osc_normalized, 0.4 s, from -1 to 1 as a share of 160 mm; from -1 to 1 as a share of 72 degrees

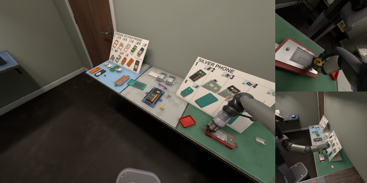R 415 -373 42, 0 -1 -100, -67 74 -1, 18, tips 12 25 104, 18 56 105, 4 55 105, -10 50 102. Base. Camera 130 10 585, 67 11 -73, 15 -99 0

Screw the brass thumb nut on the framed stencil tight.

[0.000, -0.003, 0.000, -0.003, -0.001, -0.630, 0.93, 0.005, 0.029, -0.015, -0.001, -0.017, -0.007, 0.004, -0.008, -0.004, 0.000, 0.000, 0.000, 0.000, 0.000, 0.000]
